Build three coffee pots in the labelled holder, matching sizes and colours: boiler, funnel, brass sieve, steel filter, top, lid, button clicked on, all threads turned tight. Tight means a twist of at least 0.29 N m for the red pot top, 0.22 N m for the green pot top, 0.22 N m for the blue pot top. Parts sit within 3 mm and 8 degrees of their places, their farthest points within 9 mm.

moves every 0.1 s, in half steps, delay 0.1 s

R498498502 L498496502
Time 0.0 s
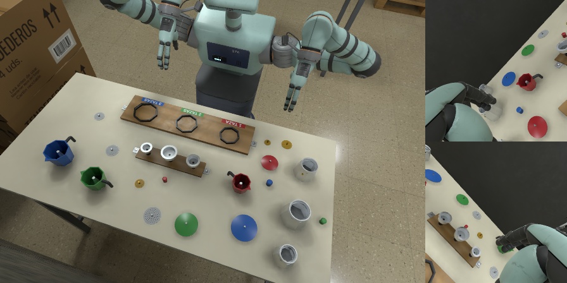C556 R471629416500600500472500404081t513490603i518589604m503590605e416611474 L565641388500600500528500596081t513510603i518411604m503410605e635634425

R499488504e501492504 L501488504e500490502
R502470508498500500500e505468515 L502470508498500500500e503468514
R503454512e507448523 L502454510e504448520
R502448510e509442523 L500446510e502440518
R499450504e510446518 L499450504e499444513
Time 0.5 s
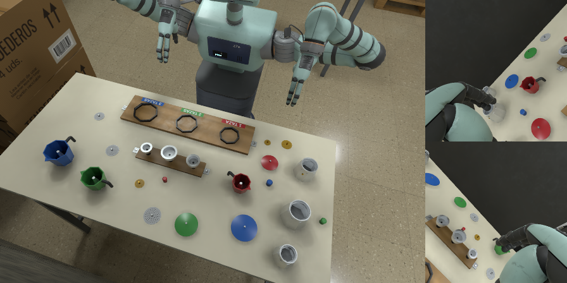C556 R471622417500600499472499404081t513490603i518589604m503590605e418604478 L566633389500600499528501596081t513510603i518411604m503410605e636627428

R497462497e506454511 L497462497e498454509
R496480491e504464507 L496478493e500462508
R496496493502500500500 L497494495502500500500
hold
L500498500
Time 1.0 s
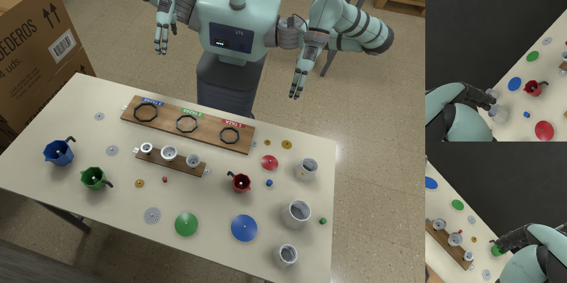C556 R470616416500600501472501404081t513490603i518589604m503590605e419593481 L565627389500600501528499596081t513510603i518411604m503410605e636616431

R500494502
hold
B501500499
B509500492
B523500481
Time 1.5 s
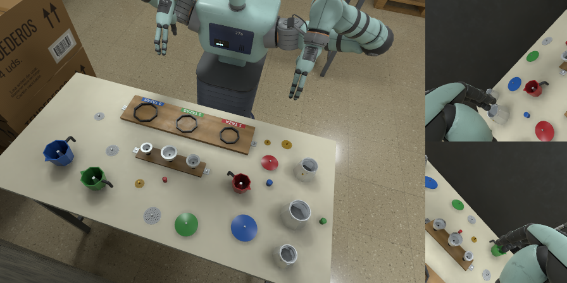C556 R470615416500600500471500404081t513490603i518589604m503590605e419593481 L565627388500600500529500596081t513510603i518411604m503410605e636616431

B537499470
B546498463
L491502490 B549498460
B547498461
B539499468
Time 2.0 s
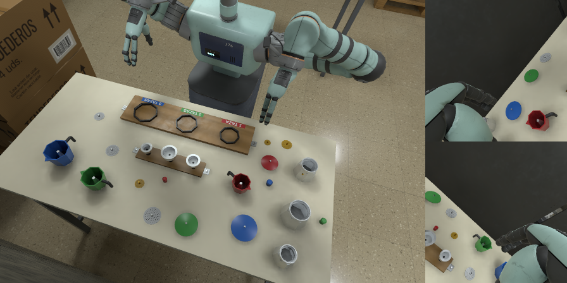C556 R449616402500600501459501409081t513490603i518589604m503590605e409593475 L540628362500600501541499591081t513510603i518411604m503410605e618616400

B526499478
B512500490
hold
hold
hold
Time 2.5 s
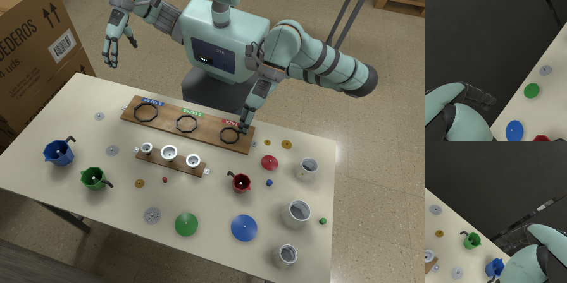C556 R442615400500600500455500411081t513490603i518589604m503590605e403593473 L530627356500600500545500589081t513510603i518411604m503410605e607616384

hold
hold
hold
hold
hold
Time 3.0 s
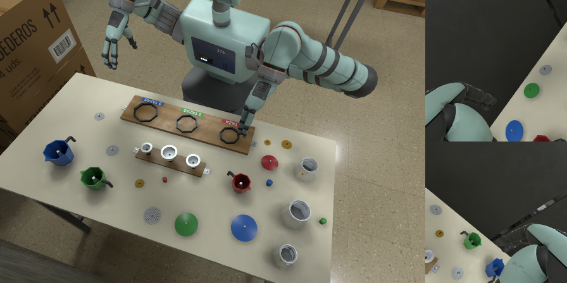C556 R441616399500600501455501411081t513490603i518589604m503590605e403593473 L529627354500600501545499589081t513510603i518411604m503410605e606616383

hold
hold
L497498499
L498498494496502502500
L495498487492504501500
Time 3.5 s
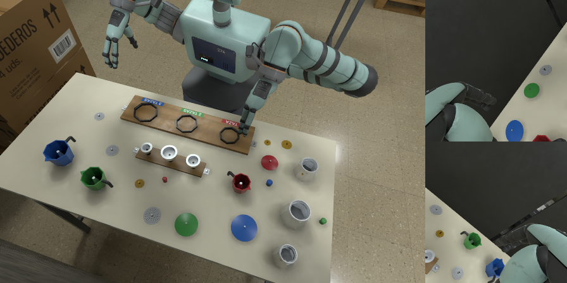C556 R441616399500600501455501411081t513490603i518589604m503590605e403593473 L529627354500600500546500589081t513510603i518411604m503410605e606616383

L493496479490504502500e498504496
L491498469486506504500e497500499
L489498459479510502500e499504498
L487496449473512503500e501508497
L486494441468514500500e501508497
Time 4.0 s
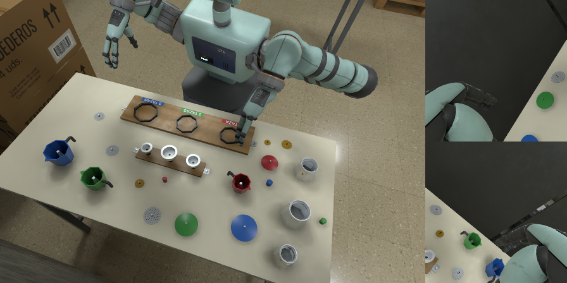C556 R441615399500600501455500411081t513490603i518589604m503590605e403593473 L526627345498599486552513585081t513510603i518411604m503410605e606617383

L487492434460518497500e501508497
L490486428451520492500e504508498
L492482423444524486500e503512497
L494482422437528479500e503514497
L494480424428530472500e504512498
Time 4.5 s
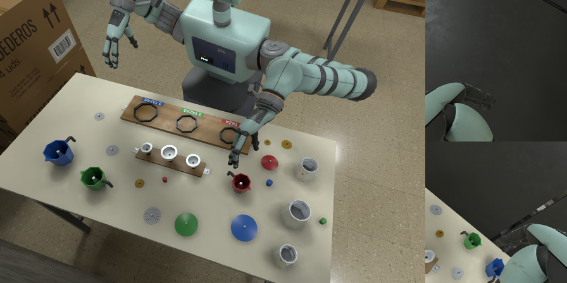C556 R441615399500600501455500411081t513490603i518589604m503590605e403593473 L523624323498585447569540561081t513510603i518411604m503410605e607619383

L493476431422534463500e506516498
L490478444417536452500e503514497
L487484458411538442500e504512498
L483496475407542433500e506516500
L477504492404542425500e503516497
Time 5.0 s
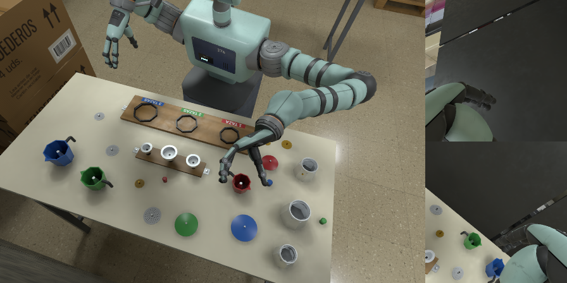C556 R441615399500600501455500411081t513490603i518589604m503590605e403593473 L520618305495524403597526502081t513510603i518411604m503410605e609622383

L472496512398542421500e501510497
L468486533393542419500e503500503
L470494547389540416500
L474512552393540415500
L481536549396540411500
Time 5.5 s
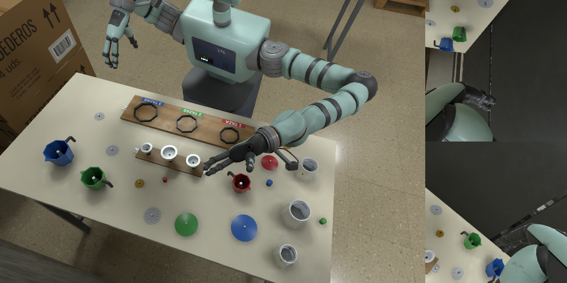C556 R441615399500600501455500411081t513490603i518589604m503590605e403593473 L511617312447453430577438483081t513510603i518411604m503410605e611623384

L492560544401540409500
L508580536408542409500
L527592523416542407500
L546596511424540406500
L565594499433538407500
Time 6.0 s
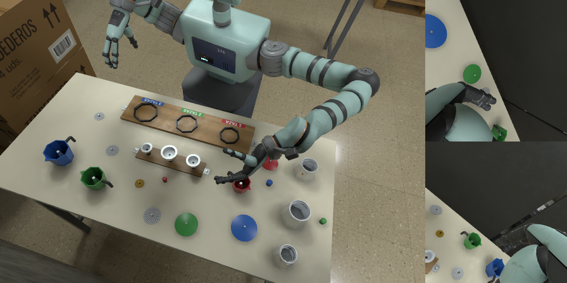C556 R441615399500600501455501411081t513490603i518589604m503590605e403593473 L512639323401491495506409542081t513510603i518411604m503410605e612622386

L578588489443536409500
L590578482451532410500
L597562479459528413500
L600546475469524420500
L598534476475520426500
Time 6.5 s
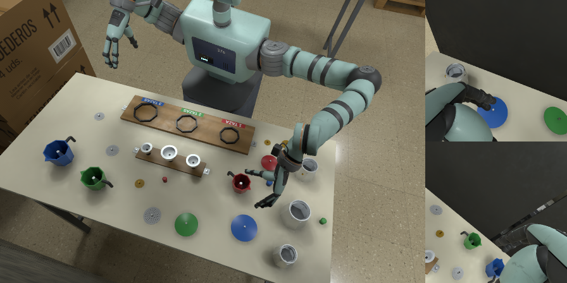C556 R441615399500600501455501411081t513490603i518589604m503590605e403593473 L537664319429570510466454582081t513510603i518411604m503410605e614621388

L593522479479516433500
L586510482483512440500
L576502485488508446500
L567498489492506454500
L553494493494504464500
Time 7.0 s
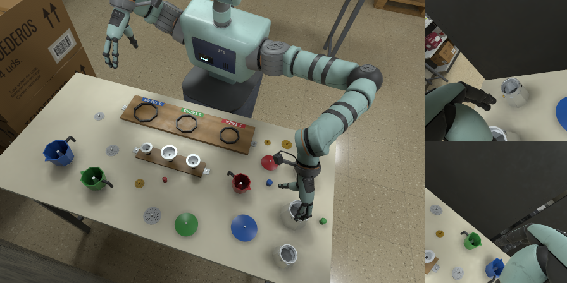C556 R441615399500600501455500411081t513490603i518589604m503590605e403593473 L564670313480598503461489591081t513510603i518411604m503410605e614621389

L541492494495502472500
L529492497496502480500
L515494500497502488500
L505494502
hold
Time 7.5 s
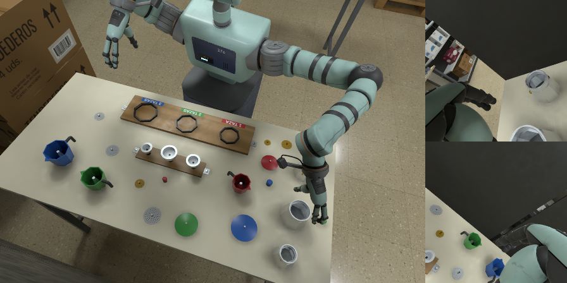C556 R441615399500600501455501411081t513490603i518589604m503590605e403593473 L573669311500600500462500592081t513510603i518411604m503410605e615621389

L499496503
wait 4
L498492505
hold
hold
L500498504m500501500
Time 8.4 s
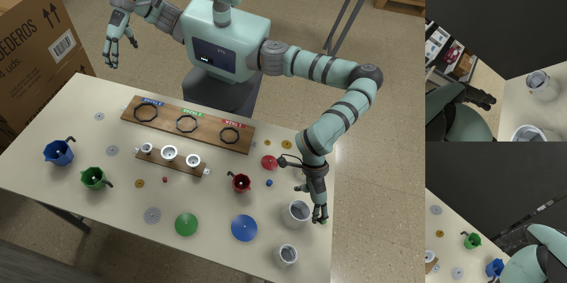C556 R441615399500600501455500411081t513490603i518589604m503590605e403593473 L573669311500600500462500592081t513510603i518411604m503410605e615621390

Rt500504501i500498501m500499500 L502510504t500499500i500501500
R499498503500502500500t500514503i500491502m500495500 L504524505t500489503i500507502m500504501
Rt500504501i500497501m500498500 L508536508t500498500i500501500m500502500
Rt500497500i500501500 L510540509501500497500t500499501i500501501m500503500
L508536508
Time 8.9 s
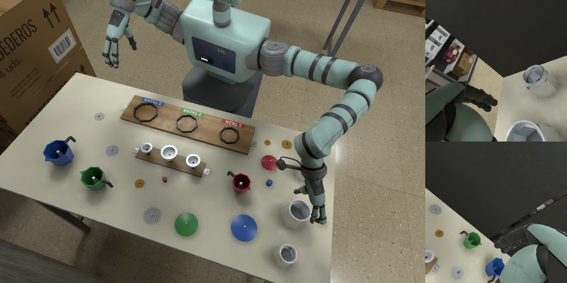C556 R441616399500600501454501411074t513498605i518583606m503586605e403593473 L574674312500600500462500592078t513505605i518415605m503413606e616622390

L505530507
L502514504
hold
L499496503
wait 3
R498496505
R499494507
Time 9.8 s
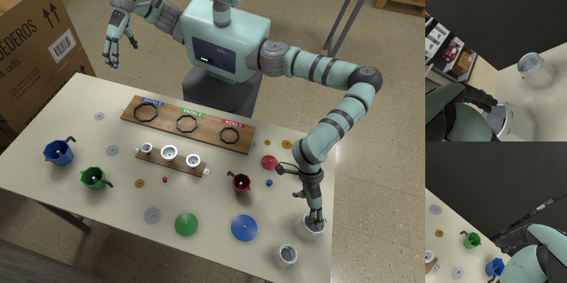C556 R441616399500600501454501411081t513491604i518587605m503587605e403593473 L575681313501600500462500592080t513507604i518414605m503414605e616623390

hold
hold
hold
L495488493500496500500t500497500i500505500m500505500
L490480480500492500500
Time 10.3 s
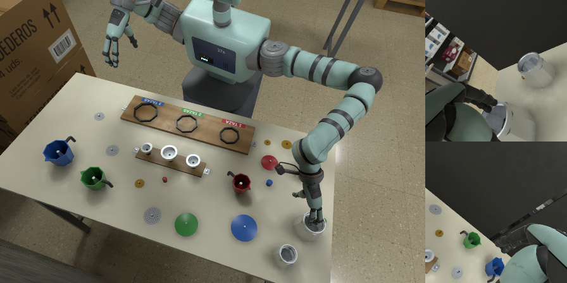C556 R441615400500600501454501411081t513491604i518587605m503587605e403593473 L575681313501600500461500592080t513507604i518414605m503415605e616623390

L481484460498484501500i500504500m500505500
L473494442498478501500i500504500m500504500
L467504421500472500500t500498501
L462510410499468498500t500498500m500502500
L463516418497470499500t500498499
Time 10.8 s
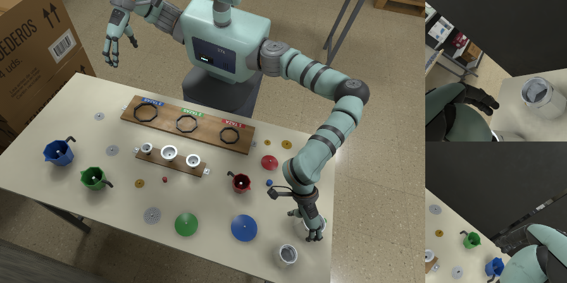C556 R441615400500600501454500411081t513491604i518587605m503587605e403593473 L569680296500600501444499583069t513503605i518422606m504421605e603625378

L470518432497474499500t500498499
L479514455497482499500t500501500
L487510475497490499500t500491501i500507500m500504500
L494504492t500498500i500500499m500501500
L500500500497498499500t500489501i500505501m500503500
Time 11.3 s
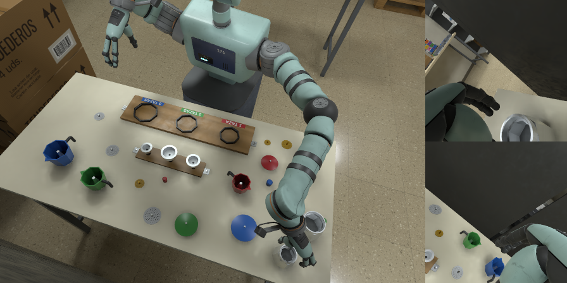C556 R441615400500600501454501411081t513491604i518587605m503587605e403593473 L563685282500600501430499571061t513498605i518425606m504423605e581631366

Lt500502499i500496500m500498500
hold
L499496503m500498500
R499498503i499501500m500495500
Ri498501499m500476495
